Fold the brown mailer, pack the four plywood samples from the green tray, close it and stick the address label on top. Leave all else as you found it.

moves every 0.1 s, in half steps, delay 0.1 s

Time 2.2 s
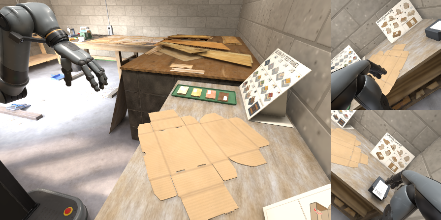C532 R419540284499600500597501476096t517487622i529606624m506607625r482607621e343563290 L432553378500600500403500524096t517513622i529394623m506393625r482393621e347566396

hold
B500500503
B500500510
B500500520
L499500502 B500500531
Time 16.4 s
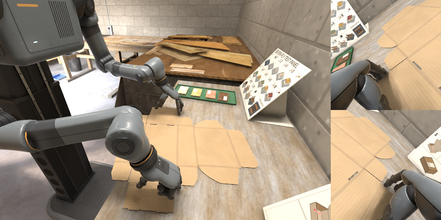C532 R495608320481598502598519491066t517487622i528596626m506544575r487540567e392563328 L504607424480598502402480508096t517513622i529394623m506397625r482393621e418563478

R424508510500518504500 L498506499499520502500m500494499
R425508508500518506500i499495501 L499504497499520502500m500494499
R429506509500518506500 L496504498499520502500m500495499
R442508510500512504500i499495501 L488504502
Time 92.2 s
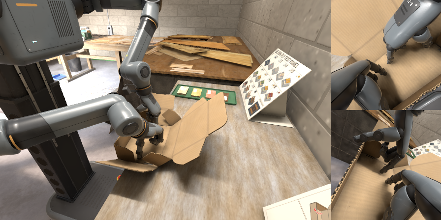C532 R486610363501600500558499581071t516488621i529607623m506544575r487540567e393553307 L479604392459591509412458521072t516516620i529399625m506456575r487460567e487491462

R501512498t502504501 Li501494498
R501508498 Lt502489504i501492497
R501472498 Lt502489504
R502428496504502500500t502511504i500499500 Lt502488504i501491497
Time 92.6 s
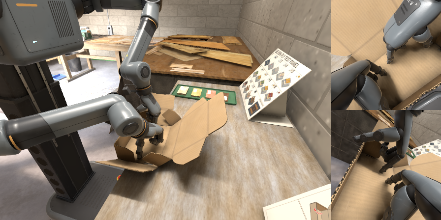C532 R486609363500600500558500581070t517489622i529607623m506544575r487540567e393553307 L479604392458591509412458521073t516517620i529399625m506456575r487460567e487491462

R496416483511510500500t499512502i499492501 Lt502486504i501490496
R487432469517520501500t499509501i499487501 Lt502485505i501489496
R482444460521524502500t499507500i499489501
R481444457523526503500t500500499i500493500 Lt502487504i501489496
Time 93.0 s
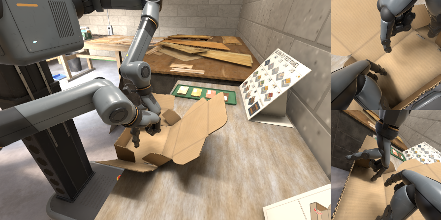C532 R483593359502600509566492575052t517501624i528596625m506544575r487540567e388550303 L478603392458590509412457521072t516515621i529398625m506456575r487460567e487491462

R483446458520526504500t500503499i500494500 Lt503486504i501489495
R484448461520524504500t500507500i499490501m500500499r500500499
R484466470522524500500t500501500i500498500m500500499r500500501e444498505 Lt503485504i501490495
R485486479520526498500t500505500i500494500r500500499e440508520
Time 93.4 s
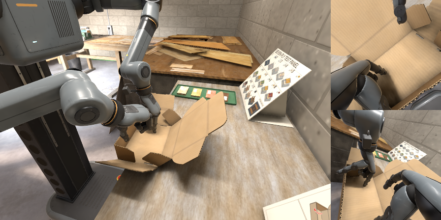C532 R479580351504597524579482558043t517506624i527587625m506544575r487540566e376547299 L478603392458590509413457522072t516514622i529395624m506456575r487460567e487491462

R485496483519526497500t500499500i500501500m500500501r500500501 Lt503486504
R488498482519526497500m500500501 Lt503488503
R488498482520526498500
R487496484521526496500 Lt503489503
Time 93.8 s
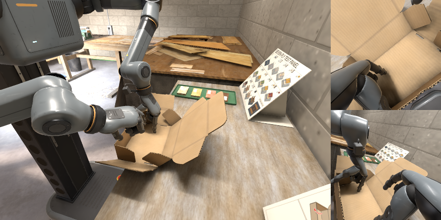C532 R475579348512593535588474540042t517506624i527586625m506544575r487540567e363548304 L478603392458590509413457522071t516513622i529395624m506456575r487460567e487491462

R487496484519526495500
R485498485519526497500 Lt503491502
R485498483519528497500 Lt503492502
R487498484519528497500
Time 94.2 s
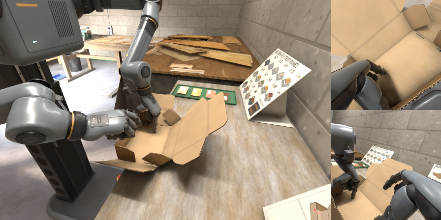C532 R471577344524585546593465514043t517505624i527587625m506544575r487540567e350549312 L478603392458590509413457522070t517512622i529395624m506456575r487460567e487491462

R486498486519526495500 Lt503494501i501490495
R486498486519526495500 Lt502496501
R485496483520526498500 Lt502497500
R486498481519524497500
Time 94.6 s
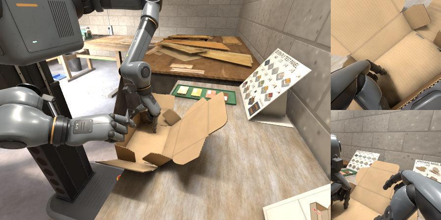C532 R467575342538577552592462490043t517505624i527587625m506544575r487540567e340549323 L478604392458590509412457522068t517510622i529395624m506456575r487460567e487491462

R481506466510516498500 Li501489495
R477516447500508500500 Lt502497501
R474522437e475462466
R474522437497502501500e479462463 Lt501498501i501488495
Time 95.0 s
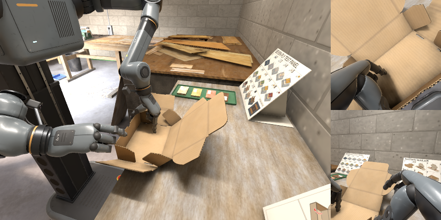C532 R462576333545573552589461478043t517505624i527587625m506544575r487540567e332545327 L478604392459591509412458522068t518510622i529396624m506456575r487460567e487491462

R476528442e484464465 Lt501497501
R479538452e492474473
R482540456e495486485
R482544456e499498497 Lt500497501
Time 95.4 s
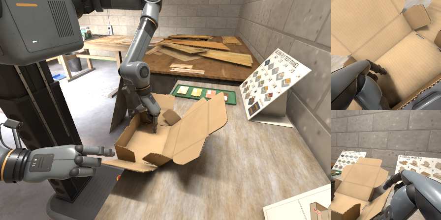C532 R456583321545574550589461478043t517505624i527587625m506544575r487540567e329538320 L478604392459591509412458522069t518510622i529395624m506456575r487460567e487491462

R486564455e511518509 Lt500497501i501489495
R495582465
R508564508
R518530555
